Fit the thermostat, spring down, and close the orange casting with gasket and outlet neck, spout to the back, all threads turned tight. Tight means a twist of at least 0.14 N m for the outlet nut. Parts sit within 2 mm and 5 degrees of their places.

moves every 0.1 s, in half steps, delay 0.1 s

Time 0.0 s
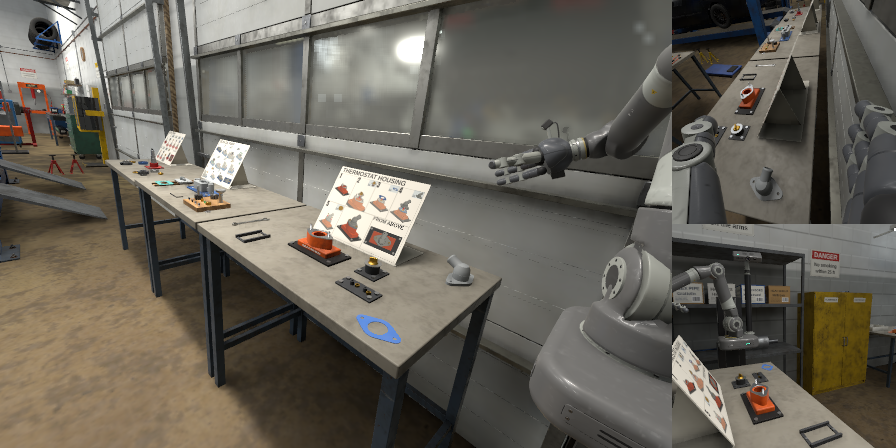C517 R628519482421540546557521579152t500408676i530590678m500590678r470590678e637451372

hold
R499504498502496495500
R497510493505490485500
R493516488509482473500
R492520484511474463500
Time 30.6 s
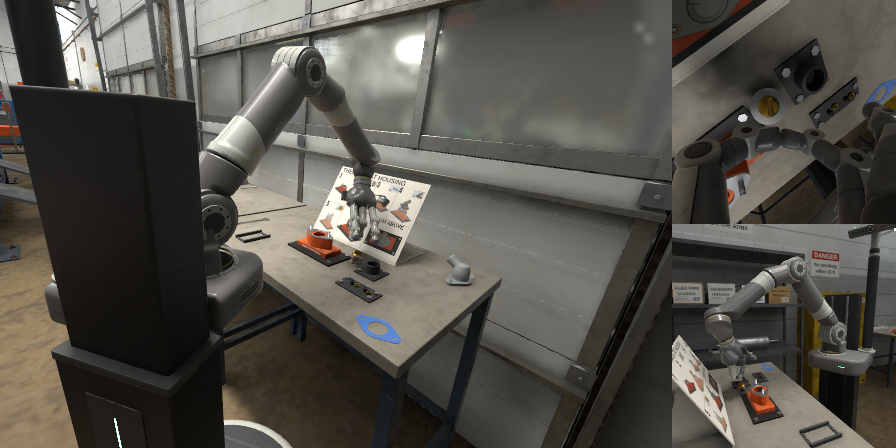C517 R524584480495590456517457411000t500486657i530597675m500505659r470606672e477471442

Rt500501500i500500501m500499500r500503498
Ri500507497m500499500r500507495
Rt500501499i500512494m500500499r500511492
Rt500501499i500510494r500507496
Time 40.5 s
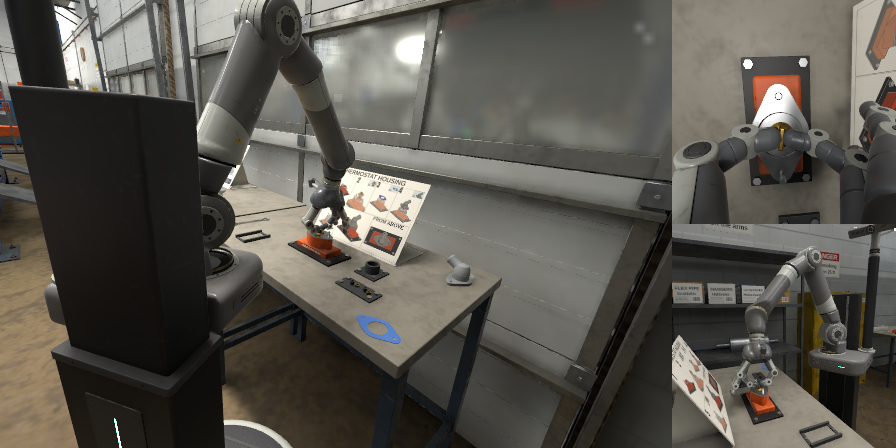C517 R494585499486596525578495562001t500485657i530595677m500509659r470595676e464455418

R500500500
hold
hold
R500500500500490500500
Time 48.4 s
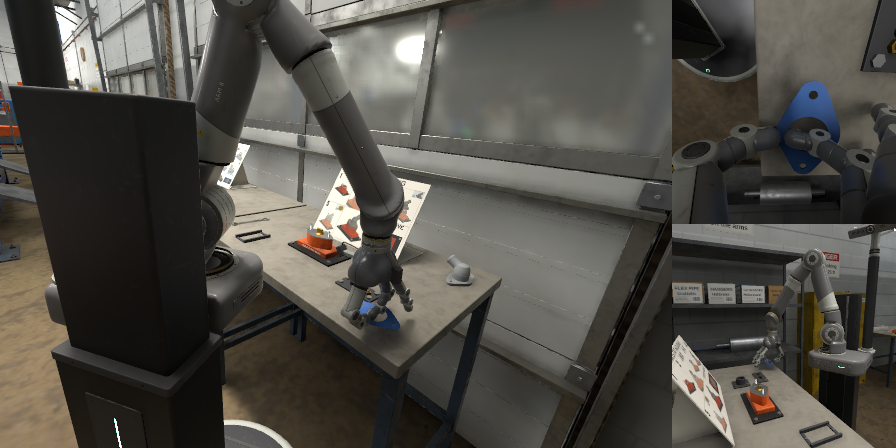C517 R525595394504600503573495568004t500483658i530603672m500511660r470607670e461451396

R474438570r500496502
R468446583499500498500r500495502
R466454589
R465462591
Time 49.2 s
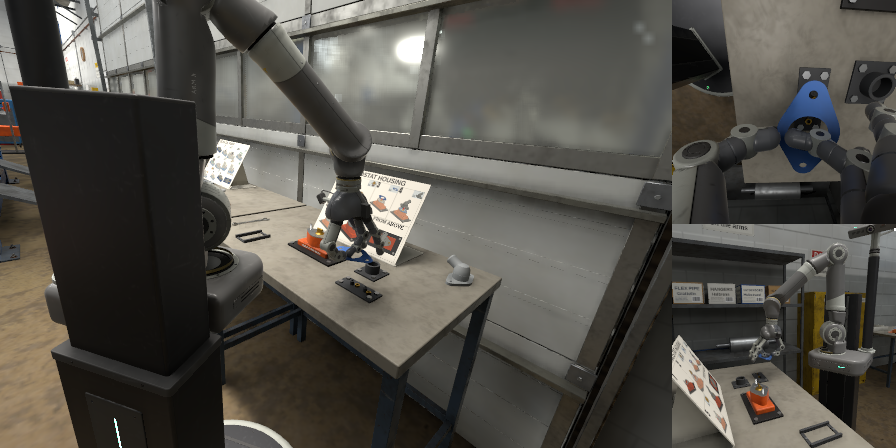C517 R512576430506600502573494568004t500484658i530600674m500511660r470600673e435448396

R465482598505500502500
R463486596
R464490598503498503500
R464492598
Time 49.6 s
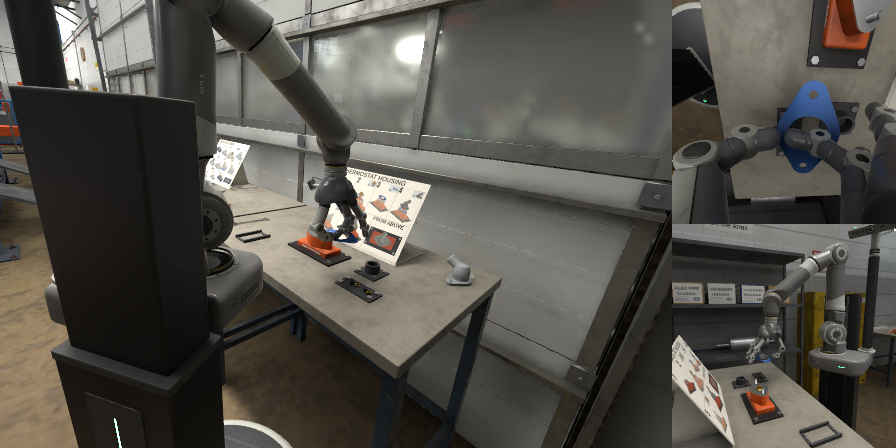C517 R504572451506600503573494568004t500484658i530600674m500511660r470600673e435448398

R464494598504500500500
R463498596508500499500
R463500596510500498500
R464506594
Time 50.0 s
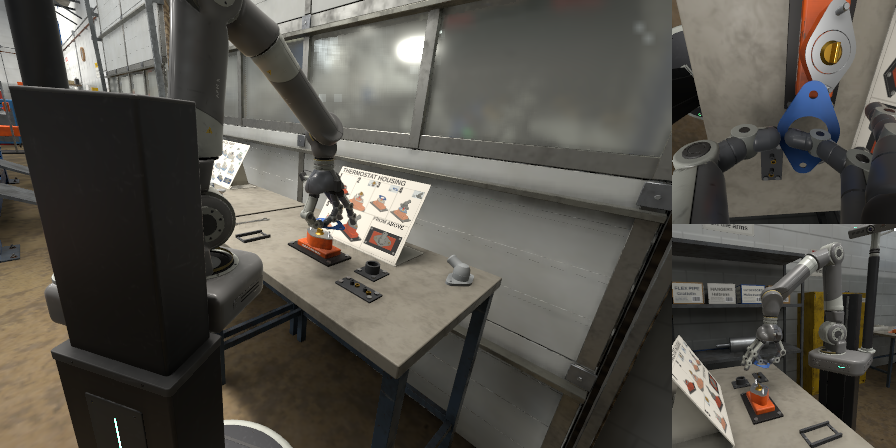C517 R496571473506600506573491568004t500484658i530600674m500511660r470600673e440448403

R467512590501498502500
R474522575495498504500
R480530553491500506500
R491530527e541514533
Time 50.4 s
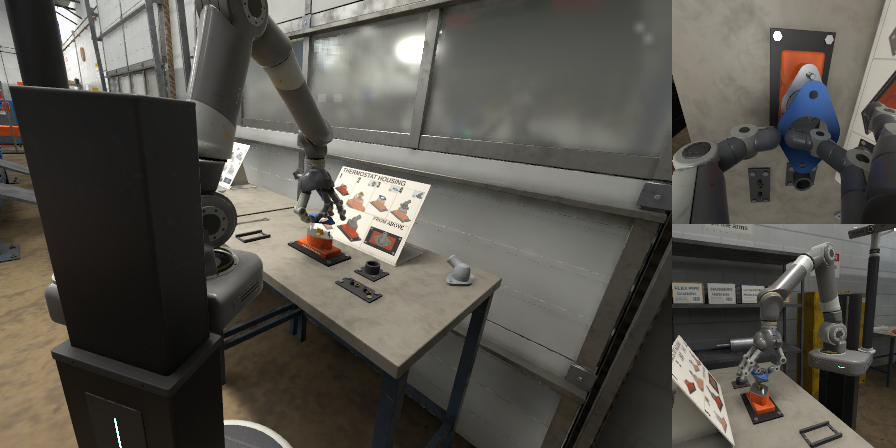C517 R489575491504600504572494569004t500484658i530600674m500511660r470600673e449450412

R497526508
R499514498
hold
R500500500
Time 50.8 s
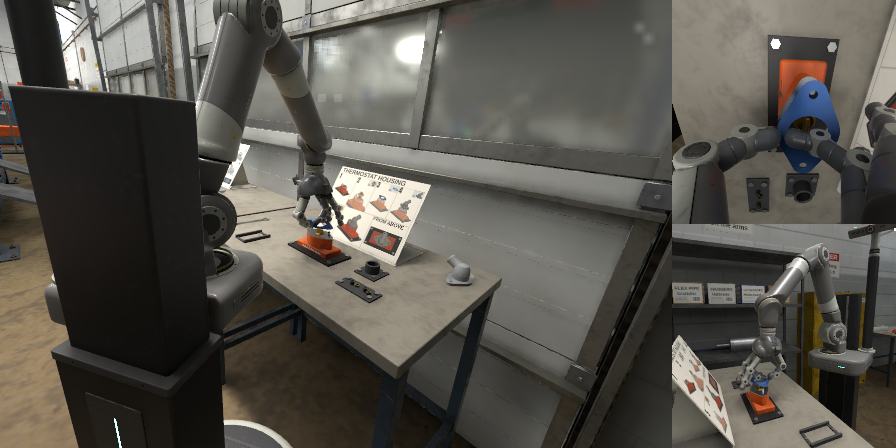C517 R488579493503600503573496569004t500484658i530600674m500511660r470600673e455452417

hold
hold
hold
R502502499496500501500
R504506500493500505500
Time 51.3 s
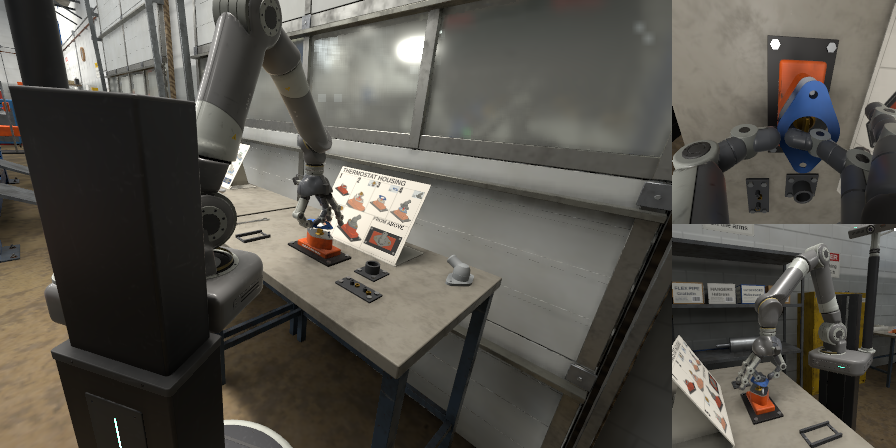C517 R488579493503600503573495569004t500484658i530600674m500511660r470600673e455452417

R505508502492500507500
R505508502492498507500
R503508501494498507500
R501510502497500503500
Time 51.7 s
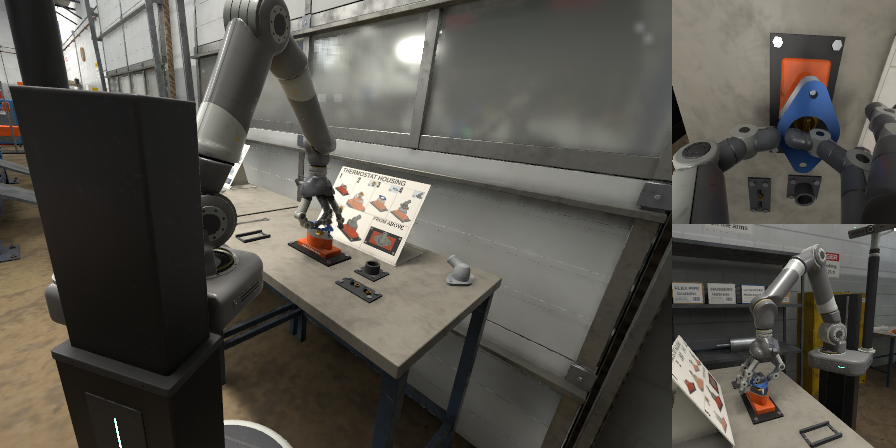C517 R489581493499600498572503569004t500484658i530600674m500511660r470600673e459454420

R500510500
R500508500
R500510500
R500512500t500504497m500496498r500500501
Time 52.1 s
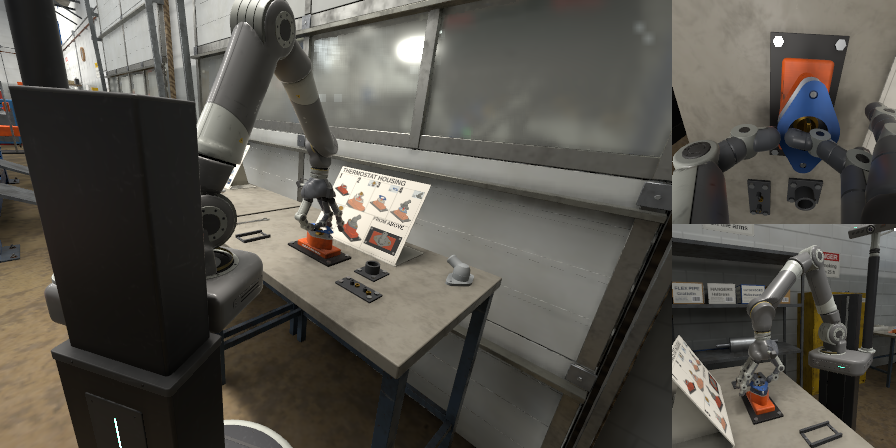C517 R489583493497600496572505569004t500484658i530600674m500511660r470600673e461455422

R500500500
R499498498
hold
hold
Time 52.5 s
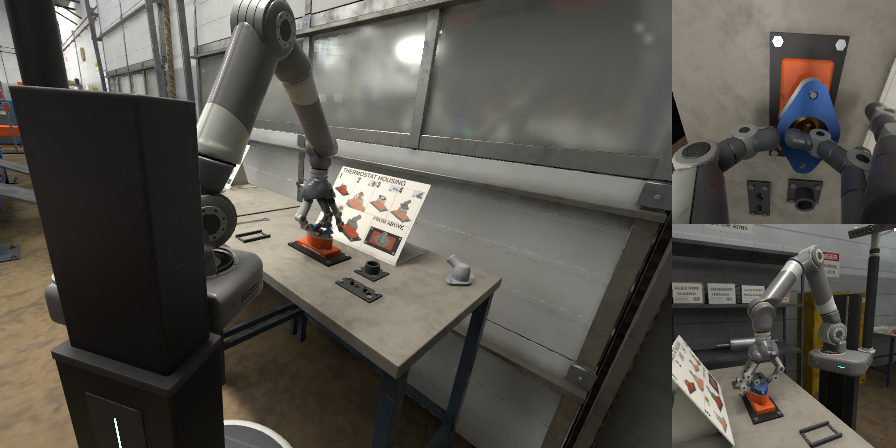C517 R489583493498600496572504569004t500484658i530600674m500511660r470601674e461455422

hold
hold
R500500500t500503498m500497499
R500498500t500501500m500499500
Rt500499500m500501500
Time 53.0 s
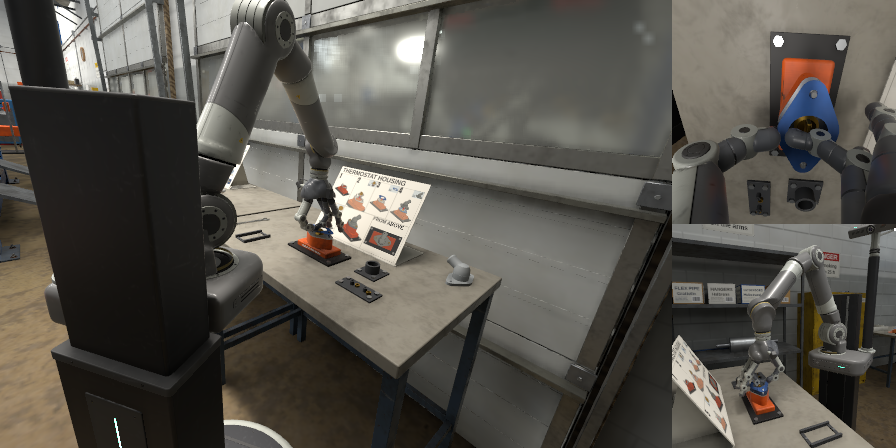C517 R489583493497600496572504569004t500484657i530600674m500511660r470600674e461455422

R500494500t500498500m500502500
R499478498t500496500m500504500
R502460495502500499500t500492500i500507496m500509500r500507496
R512448480509502494500t500485500i500515491m500516499r500515490
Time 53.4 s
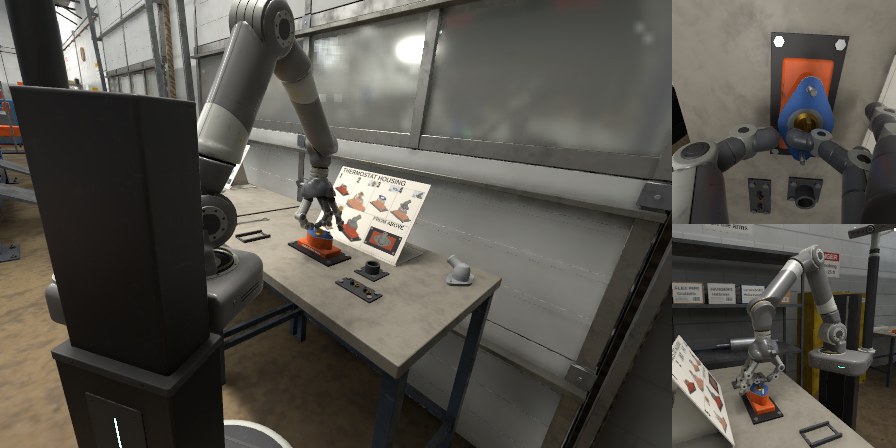C517 R489581493497600496572505569007t500483657i530600674m500513661r470600674e460454421

R527444464517502489500t500481504i500516490m500522504r500519487
R553452453523504482500t500482507i500515490m500520507r500515489
R576462453524506480500i500511491r500511492
R591474458521506481500i500508493r500506495
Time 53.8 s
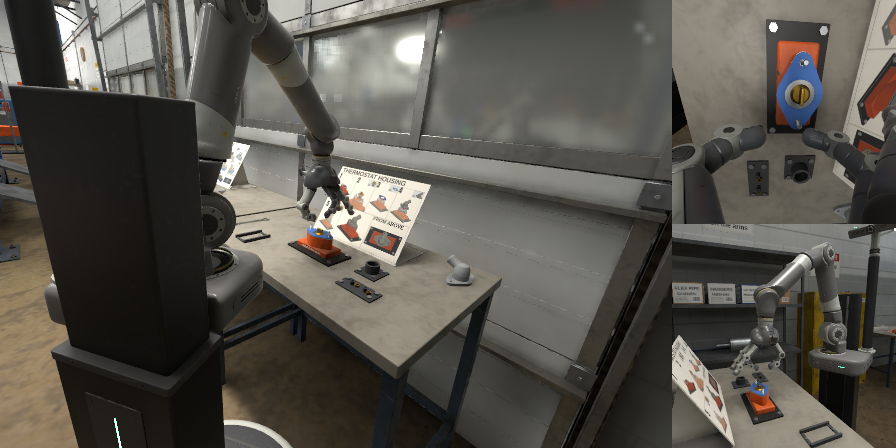C517 R495570486506599508573490567044t500466660i530616664m500534664r470618663e447449409

R597482462515506483500r500504497
R597486464509506486500r500502498
R599490467506506487500i500502499
R600494469502506488500
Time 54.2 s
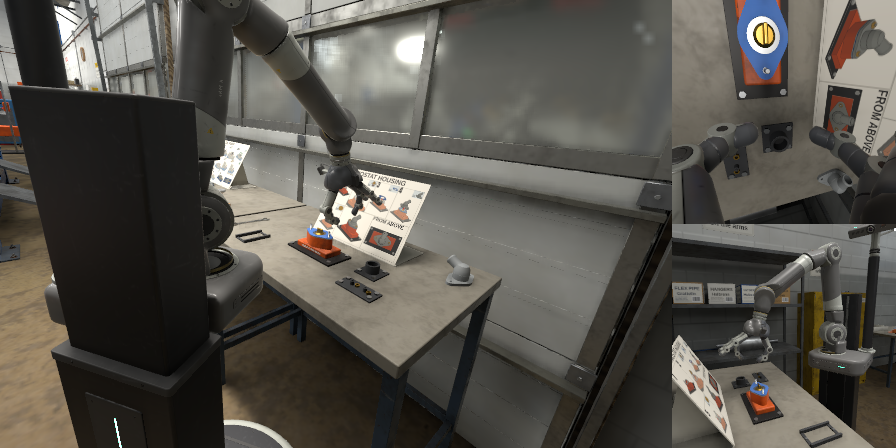C517 R516565478519596520574473562057t500459665i530624657m500539667r470624657e443448403

R600496469501508491500t500499500
R600498471499508492500
R603502472497506493500
R602504475498506494500
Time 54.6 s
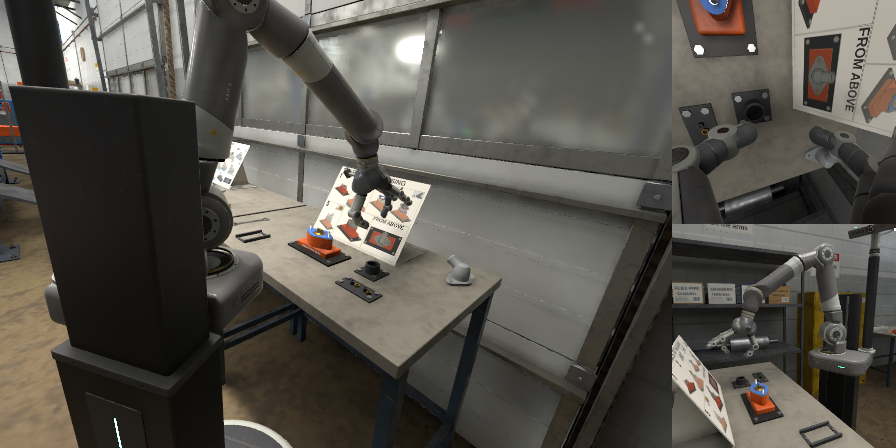C517 R538564471526595519575468558058t500458665i530625657m500539667r470624657e452450405

R603506477499506496500t500501500
R603508477497506499500e573524510
R603510479494506500500
R604514480493506505500
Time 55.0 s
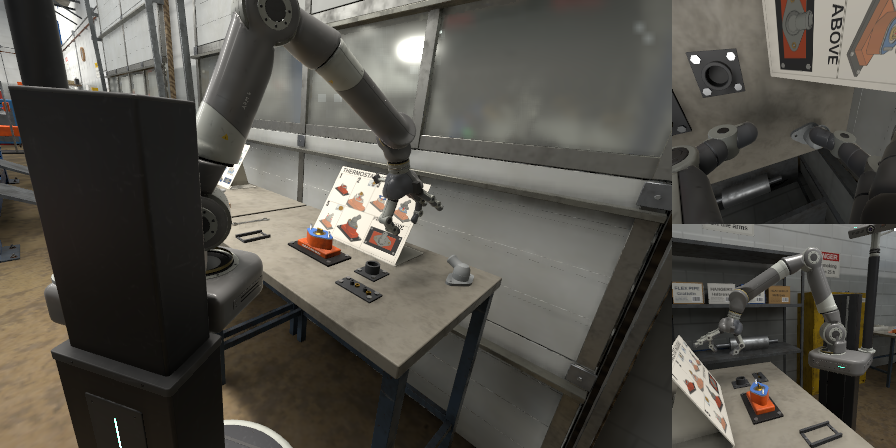C517 R561565465528595516577468555058t500458665i530625657m500539667r470625657e467454409

R601518484493506509500
R601522484493506514500
R598524487491504516500
R587528491491504516500
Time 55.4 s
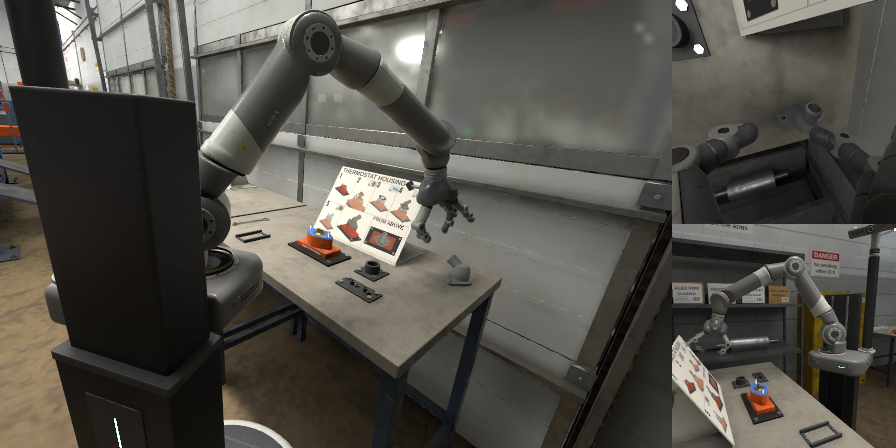C517 R584569461521597509581477554057t500459665i530625657m500539667r470625657e487465413

R575530498493504516500
R565530502493502516500
R558538505494502513500
R544544508497502508500
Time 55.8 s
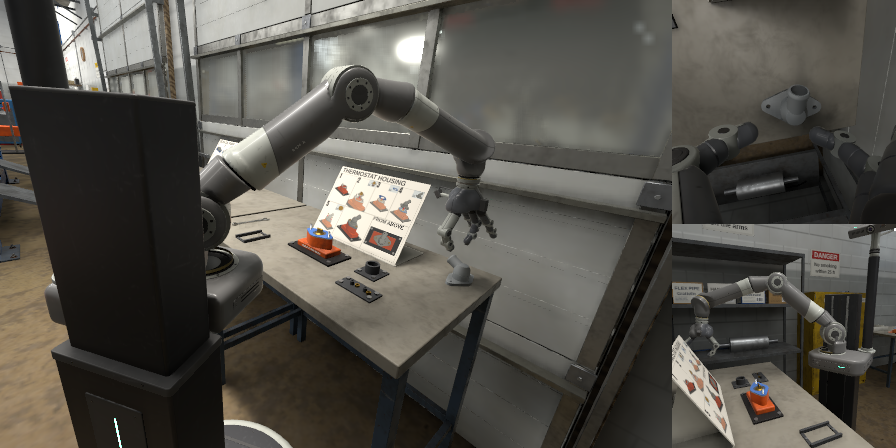C517 R600575460507600503585492553057t500459665i530625657m500539667r470625657e507484420

R524538508499500503500
R509524505500500500500
R503510501
hold
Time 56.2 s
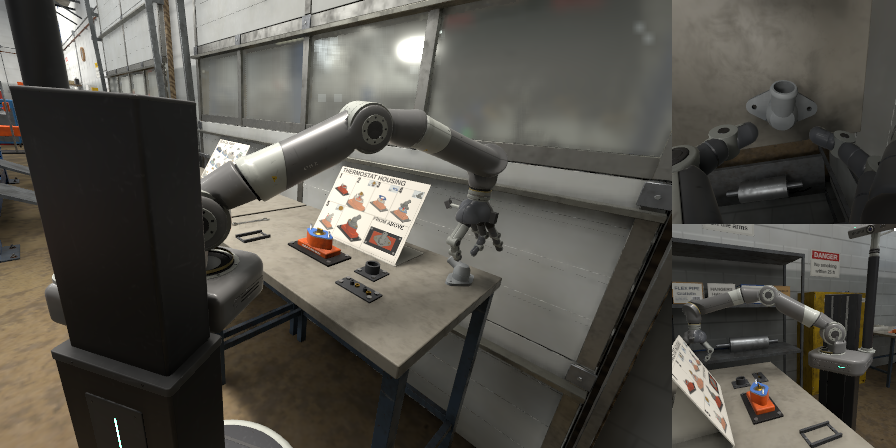C517 R607583461502600501585497552057t500459665i530625657m500539667r470625657e515497423

hold
R500502500
R497514499
R497528499500498500500
